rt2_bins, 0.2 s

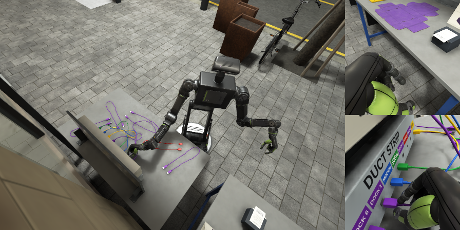R 572 -589 58, 63 -41 -66, -54 -84 0, 0, tips 15 38 124, 15 61 127, 7 43 74, -10 40 66, -21 39 60. L 393 454 179, 39 -45 -80, -75 -67 1, 18, tips 15 -23 124, 15 -70 125, 6 -43 74, -10 -41 66, -22 -39 60. Base. Camera 985 -277 1310, -57 -2 -82, -15 99 8

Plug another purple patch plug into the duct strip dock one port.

0 128 129 128 128 128 128 255 128 128 128 129 126 127 128 128 128 128 128 128 128 128 128 128 128 128 128 128 128 205 128 128 128 128 128 128 128 128 128 128 128 128 128 128 128 128 128 128
